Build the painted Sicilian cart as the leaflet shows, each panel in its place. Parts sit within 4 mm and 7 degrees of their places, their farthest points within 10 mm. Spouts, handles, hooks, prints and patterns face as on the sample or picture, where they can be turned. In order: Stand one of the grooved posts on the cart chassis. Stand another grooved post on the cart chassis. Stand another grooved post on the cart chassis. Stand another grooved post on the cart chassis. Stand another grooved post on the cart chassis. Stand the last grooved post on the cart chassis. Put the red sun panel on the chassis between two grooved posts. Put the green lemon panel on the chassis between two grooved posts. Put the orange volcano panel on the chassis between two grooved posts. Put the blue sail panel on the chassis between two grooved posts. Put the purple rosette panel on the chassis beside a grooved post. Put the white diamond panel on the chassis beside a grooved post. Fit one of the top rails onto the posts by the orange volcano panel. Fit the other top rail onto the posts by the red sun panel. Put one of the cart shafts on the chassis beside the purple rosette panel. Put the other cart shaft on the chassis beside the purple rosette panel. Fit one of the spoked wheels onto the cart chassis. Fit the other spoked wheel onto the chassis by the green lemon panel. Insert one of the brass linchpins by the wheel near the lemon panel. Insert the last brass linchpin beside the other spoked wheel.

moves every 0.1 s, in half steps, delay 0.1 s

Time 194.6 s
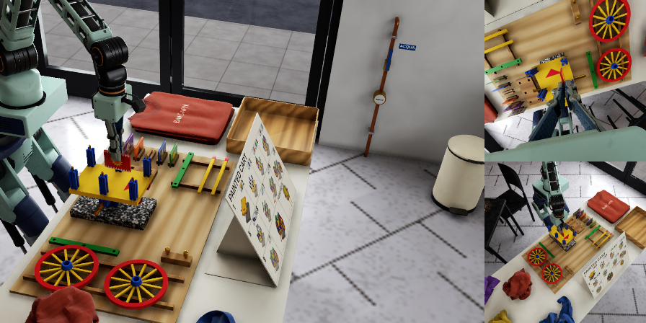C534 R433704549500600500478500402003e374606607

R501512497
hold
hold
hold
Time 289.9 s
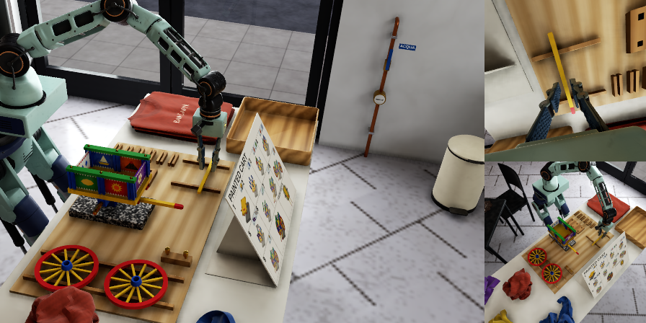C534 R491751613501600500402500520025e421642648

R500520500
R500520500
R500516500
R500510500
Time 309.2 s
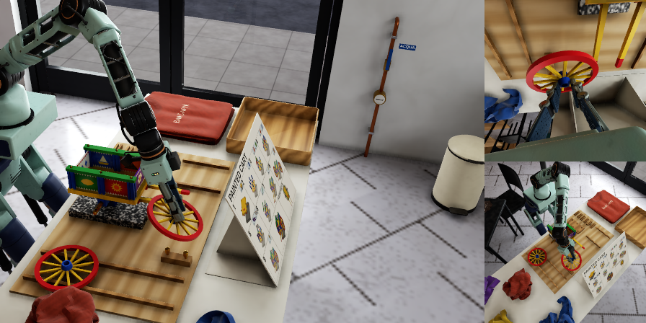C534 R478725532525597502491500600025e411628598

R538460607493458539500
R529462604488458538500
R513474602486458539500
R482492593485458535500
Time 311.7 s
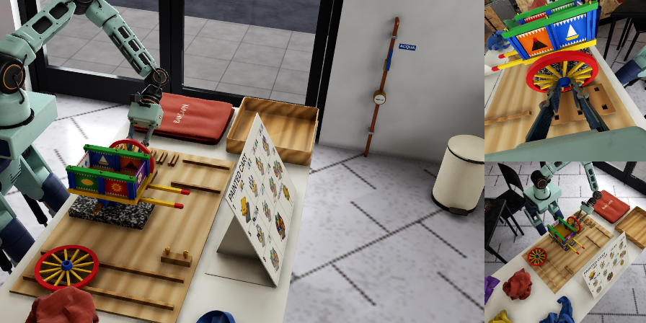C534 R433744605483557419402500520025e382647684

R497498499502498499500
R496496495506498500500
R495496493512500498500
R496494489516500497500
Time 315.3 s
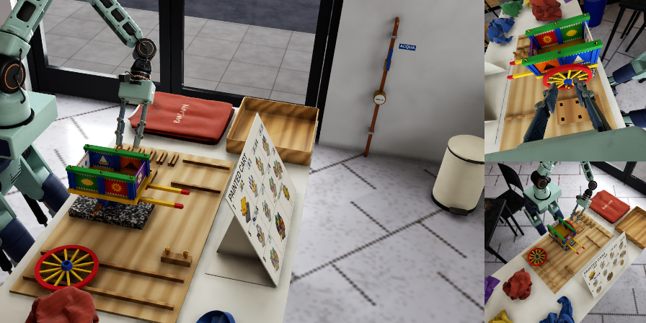C534 R431722599493574433401500510039e372620670

R487446428530454502500e424398370
R484460425531454504500e430420368
R484472438523462505500e446446385
R491478450517468507500e457464403
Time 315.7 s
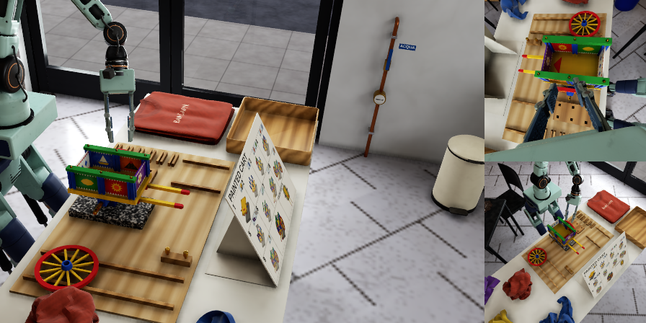C534 R428710583512588454403501475039e353595636

R493478456515472507500e462478418
R490476453517472507500e467486437
R485472441520466510500e476490451
R483468434522460513500
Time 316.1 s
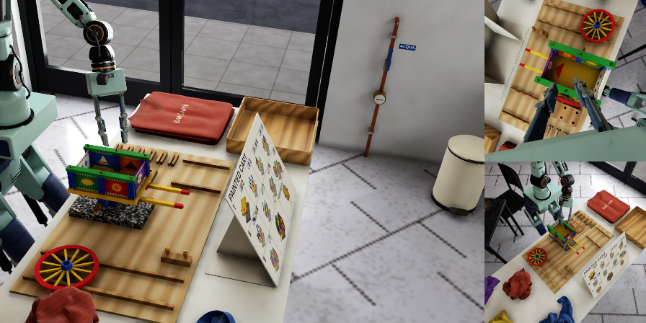C534 R426706574516593468410500456039e347592623

R481468422524452519500
R480472414526446525500
R479488410526442527500e509514342
R476510409523440530500e509534316
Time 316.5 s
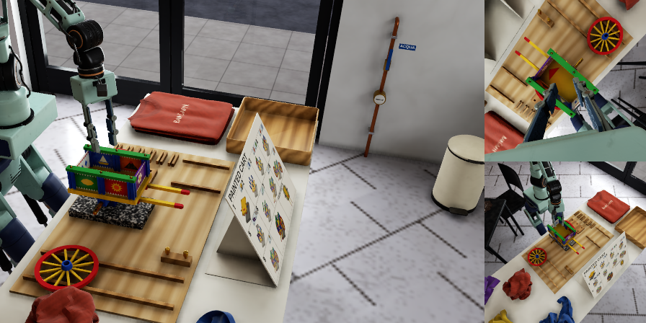C534 R422700558509599492432500427039e347591607

R477534411520442533500e521556321
R479554418515442537500e536578334
R482566419510440539500e548590353
R481568418505442538500e553596381
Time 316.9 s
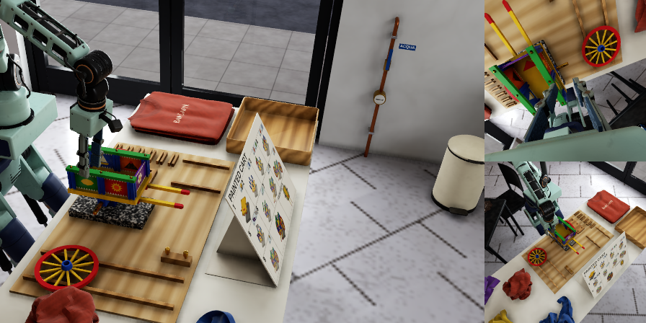C534 R417711536480598506476501403039e354608560

R482566419501442538500e559592409
R481566418497440539500e559592428
R481566416493440539500e558584448
R482566415488440538500e556574465
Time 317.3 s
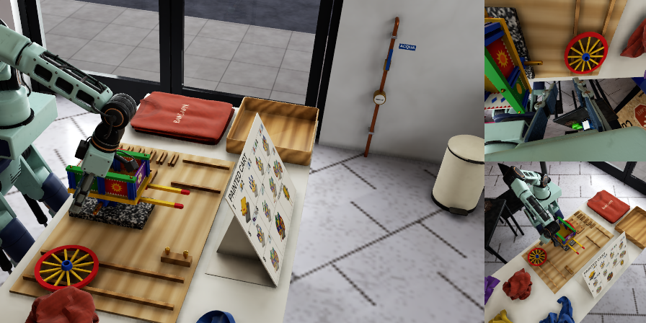C534 R413723521456589495513501401039e363624546

R485566423487446534500e545568471
R489570434485452529500e536562476
R492572448486462520500e524558479
R497564469489476510500e512554479
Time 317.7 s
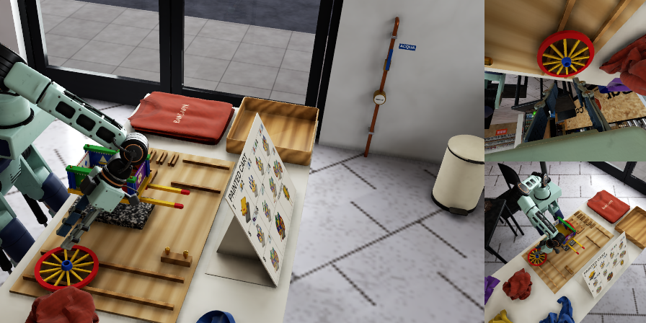C534 R409739505442575470548502412039e373640539

R501550485493486505500e507540485
R502530495
R502512499
R503504501
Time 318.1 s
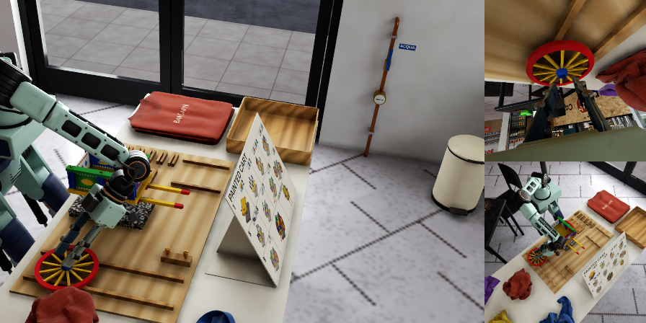C534 R408748502442572462555501417039e376649535

hold
hold
hold
R500502500
R500506500
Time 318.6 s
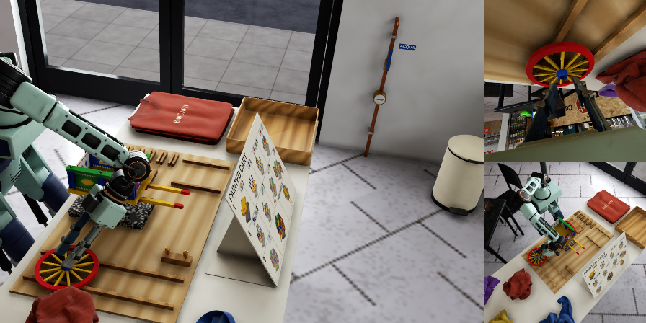C534 R409748502442572462555500417039e376649535

R500512500
R500518500
R500520500
R501518502
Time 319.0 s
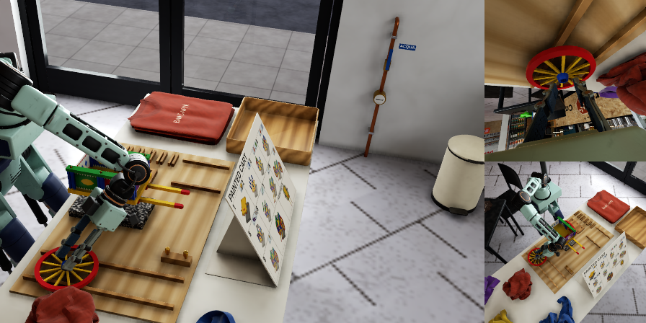C534 R409751502442572462555500417039e376651535

R498514501
R498508501
hold
R500502500
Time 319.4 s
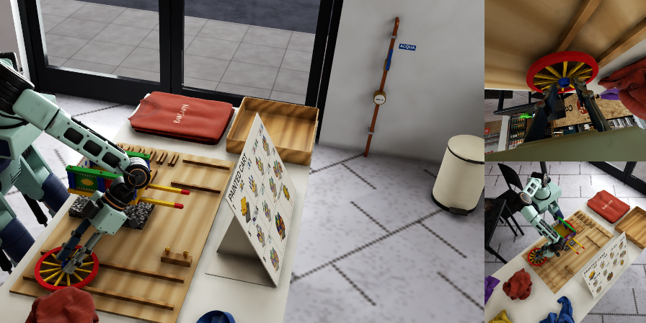C534 R409754503442572462555500417039e377653535

R500500500500500500474
hold
R500500500
hold
hold
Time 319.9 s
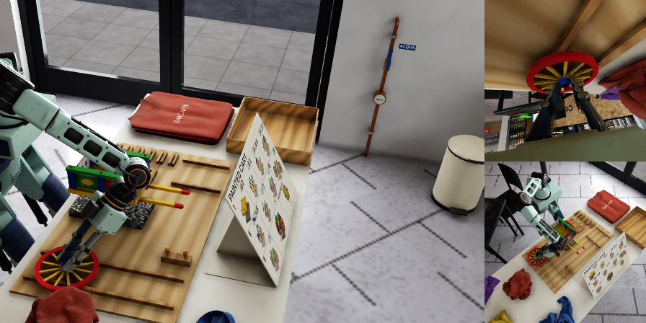C534 R409754503442572462555500417026e377653535

hold
hold
hold
R500496500502498499500
R501488502503496497500
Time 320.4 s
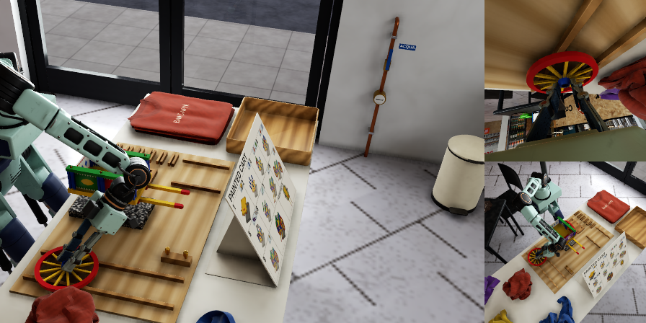C534 R409754503443572462556500417025e377652535

R501478504510492488500
R505468509517488477500
R507462513527480467500
R509460518535474460500
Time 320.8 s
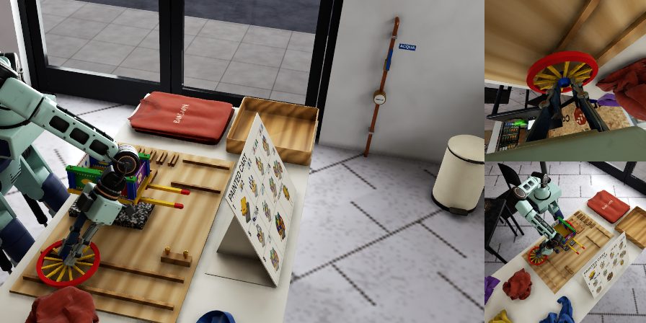C534 R410748504458584466564501423025e363643533

R507460521540472458500
R508460523545472459500
R510462522548470462500
R510462522550470463500
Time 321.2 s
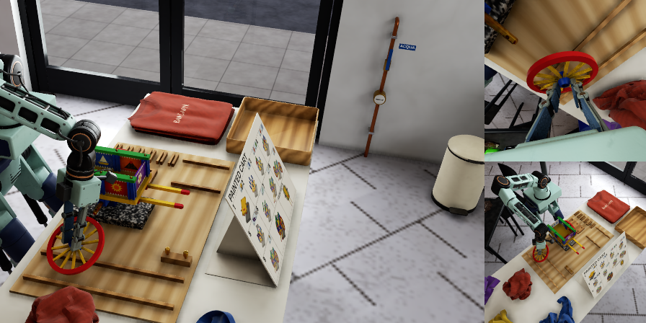C534 R411740509488598486577501437025e342638533

R510470522551470465500
R509482526554470466500
R511500530556470472500e478580474
R511514532557470475500e515560478
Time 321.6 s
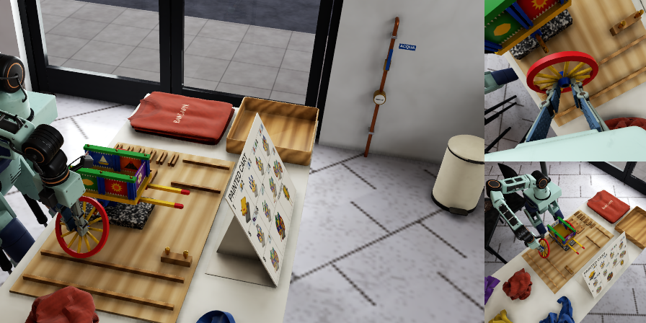C534 R413734514513596525590500456025e324650528

R513524536555470481500e541552479
R510528535551472482500e555550481
R508526529540478488500e554546485
R507522521529486492500e545536490
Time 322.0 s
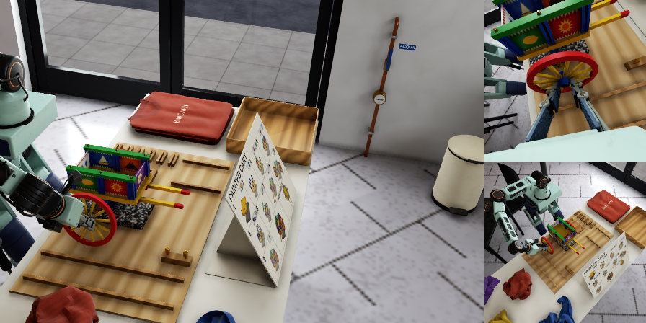C534 R415739521516576563597500476025e331662524

R503516514514492497500e530514496
R500510506504496501500e517498500
R499504503e507492502
R500502500500500500500
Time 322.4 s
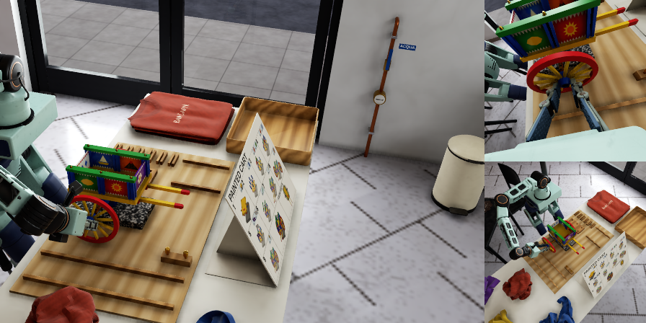C534 R416742523514569571598500481025e338666523

R500500500
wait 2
R501500502500502500500
R501500504502502499500e499490503
R501498508502502499500e499482504
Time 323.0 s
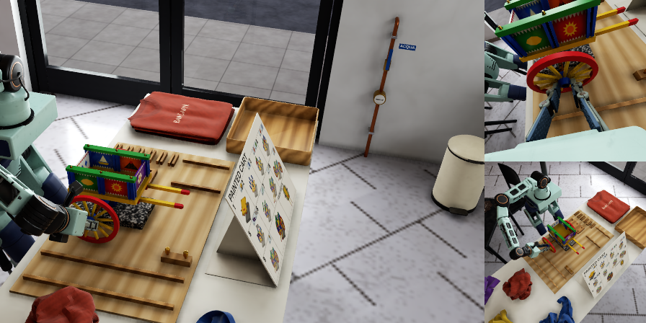C534 R416742524514569571598500480025e338666523

R502500512500504500500e497482503
R501500515e494486502
R500498513e496490501
R501500510
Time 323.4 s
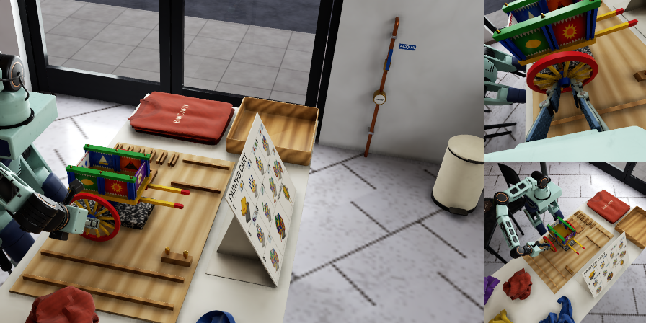C534 R416742526516569571598500478025e337663523

R503500508
hold
R501498502
hold
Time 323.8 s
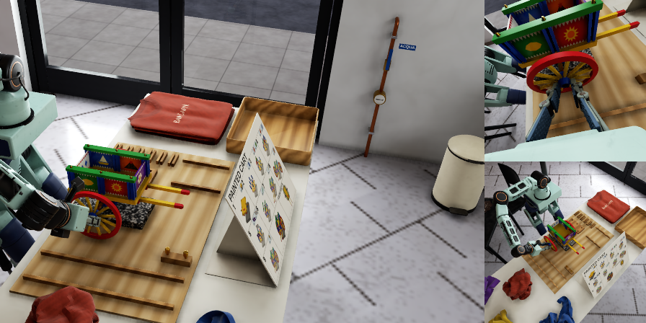C534 R417742528516569571598500478025e337662523

hold
R501500508
R503500516
R504500524
R506500530
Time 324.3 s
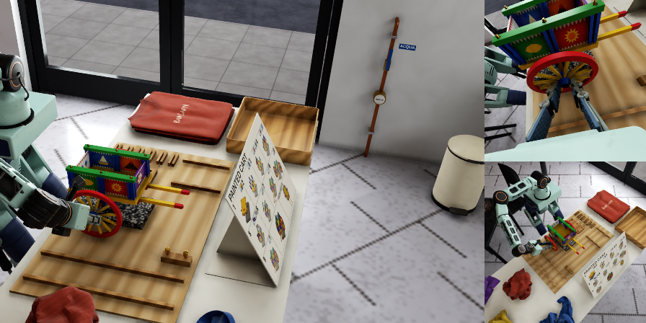C534 R417742530516569571598500478025e337661524

R505500532
R506500528502500499500
R503500520
R501500510
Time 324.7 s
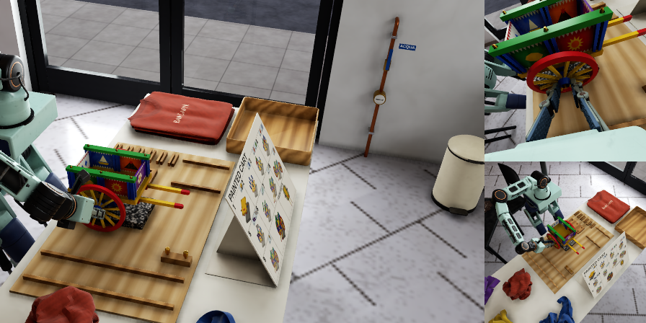C534 R418742536516569571598500478025e335660524

R501500504
hold
hold
hold
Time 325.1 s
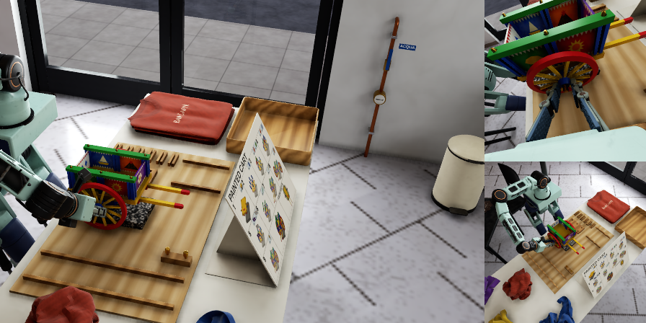C534 R419742537516569571598500478025e335660524

R500500500500500500514
hold
hold
hold
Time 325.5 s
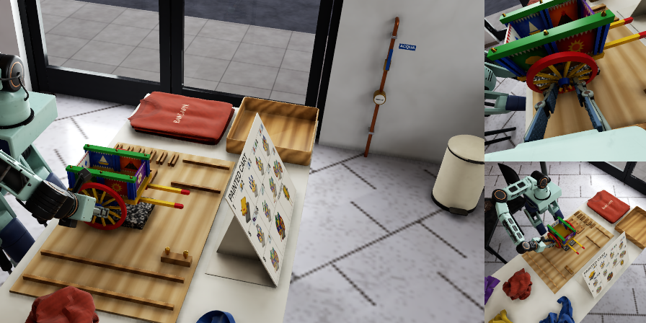C534 R419742537516569571598500478039e335660524

R499498498
R497494492
R498486477498500501500
R499478462496500501500
R513478453490500501486
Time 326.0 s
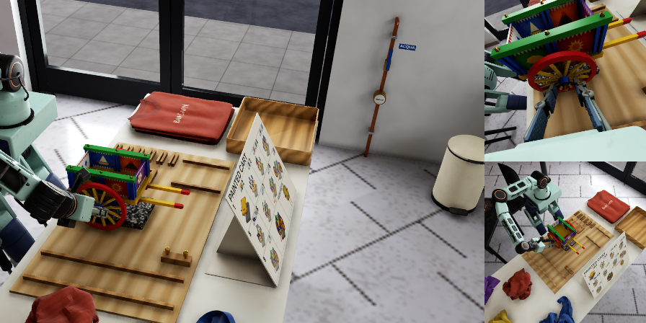C534 R418740534516569570598500478039e336659524

R535482449482500502500e546478505
R565492456470498506500e570468511
R594504465457498511500e592458520
R610514476451498511500e604458529
